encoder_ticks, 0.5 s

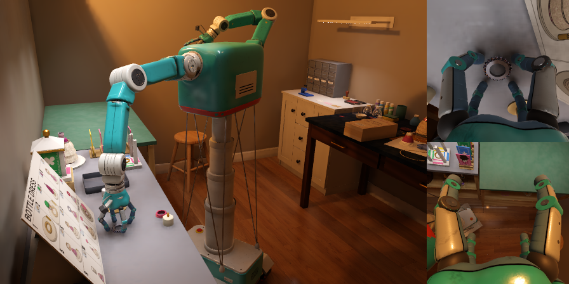R joints -2 124 37 143 -62 40 -34, 309 -188 464, 49 48 -73, 35 -87 -34, 126, tips 0 -73 123, 72 0 123, 0 72 123, -72 0 123. L joints -14 94 -93 65 31 33 -51, -93 755 17, -1 0 -100, 33 94 0, 58, tips 0 36 123, 36 0 123, 0 -36 123, -35 0 123. Torso joints 543. Base. Camera -896 1397 664, 53 -78 -34, -83 -56 1
2023,3458,2473,3680,1346,2501,1659,126,0,-73,123,72,0,123,0,72,123,-72,0,123,1886,3117,990,2791,2402,2426,1471,58,0,36,123,36,0,123,0,-36,123,-35,0,123,543,0,0,2048

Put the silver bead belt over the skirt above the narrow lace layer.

2022,3461,2474,3680,1347,2500,1660,126,0,-73,123,72,0,123,0,72,123,-72,0,123,1889,3102,990,2774,2397,2424,1476,47,0,28,123,28,0,123,0,-28,123,-27,0,123,543,0,0,2048
